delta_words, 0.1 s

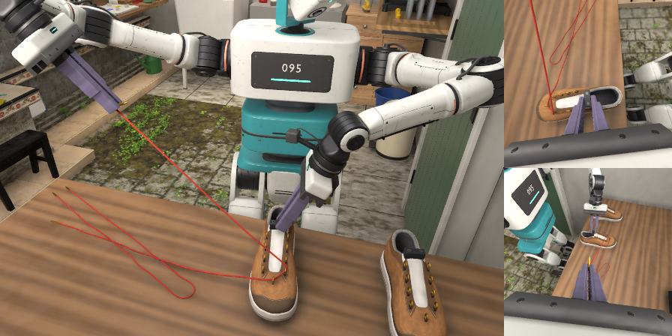R -260 307 691, 59 81 5, -8 12 -99, 4. L 77 578 674, -42 91 6, 13 0 99, 16. Base. Camera 695, 1 54 84, 100 -1 0

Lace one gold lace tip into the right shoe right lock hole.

R left 14 up 15 away 5 tipaway 0 close 4 L right 0 tipaway 0 close 15 B500500500
